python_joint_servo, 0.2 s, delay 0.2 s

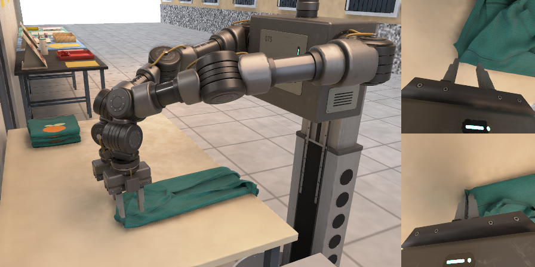R joints 82 -8 -117 32 -70 19 43, 631 -85 16, -4 0 -100, -100 -4 4, 4. L joints 88 -9 -124 41 -66 26 57, 629 63 51, -4 0 -100, -100 -4 4, 40. Torso joints 751. Base. Camera 831 863 583, -42 -83 -36, -90 45 1
right.servo_j([1.432, -0.133, -2.049, 0.567, -1.224, 0.336, 0.742])
right.gripper.move(0.004)
left.servo_j([1.544, -0.149, -2.170, 0.724, -1.157, 0.450, 1.001])
left.gripper.move(0.040)
torso.move(0.751)
base.move(0.000, 0.000, 0.000)

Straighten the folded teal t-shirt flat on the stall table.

right.servo_j([1.426, -0.137, -2.056, 0.557, -1.219, 0.340, 0.739])
right.gripper.move(0.000)
left.servo_j([1.558, -0.144, -2.175, 0.740, -1.155, 0.462, 1.011])
